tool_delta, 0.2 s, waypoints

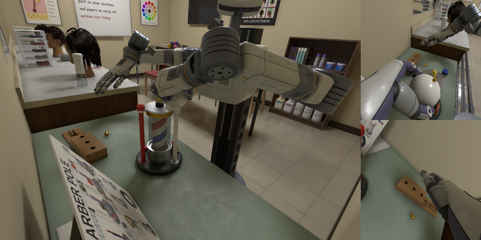R -229 247 751, 0 100 0, -66 0 -75, 29, tips 55 104 74, 27 143 97, 4 153 102, -18 144 98, -40 123 85. L -8 167 511, 10 74 66, 98 5 -20, 68, tips 15 -6 124, 23 -89 125, 6 -88 125, -10 -42 56, -22 -42 51. Base. Camera 470, 2 44 90, 100 -5 0

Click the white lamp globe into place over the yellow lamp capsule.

R500500500500500500499t501500499i500500500m500500500r500500500 L543468496502518496485t501482499i499510500m500510499r500500500l500500500
